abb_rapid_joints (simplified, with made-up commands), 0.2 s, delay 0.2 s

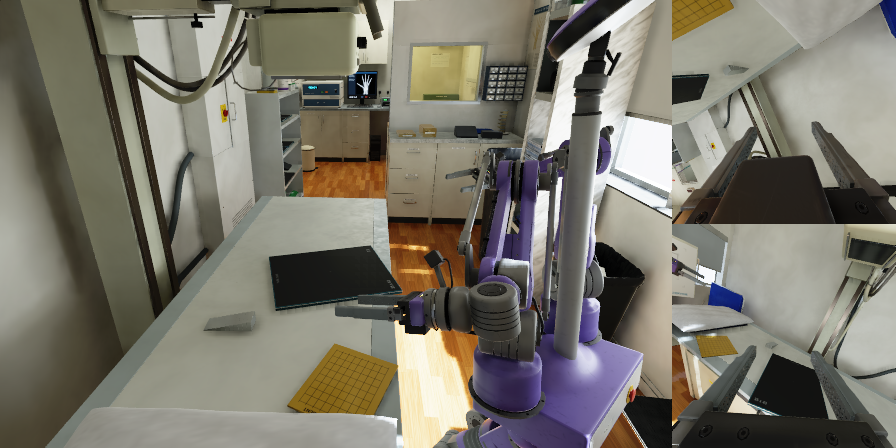R joints 39 0 109 89 109 67, 369 -207 389, 34 94 -7, 91 -31 25, 80. L joints 113 -20 111 83 88 75, 81 530 370, 88 41 -24, -33 89 31, 80. Torso joints 285. Camera -346 917 775, 71 -58 -39, -63 -77 -1
T_ROB_R: MoveAbsJ [39.3,-0.1,108.6,88.7,109.0,67.4], v10, fine, tool0;
T_ROB_R: g_MoveTo 80.0;
T_ROB_L: MoveAbsJ [112.5,-20.1,111.3,83.0,88.2,75.1], v10, fine, tool0;
T_ROB_L: g_MoveTo 80.0;
Set_torso [285.4];

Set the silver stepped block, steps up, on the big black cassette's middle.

T_ROB_L: MoveAbsJ [100.6,-11.2,109.9,70.1,83.9,69.0], v300, fine, tool0;
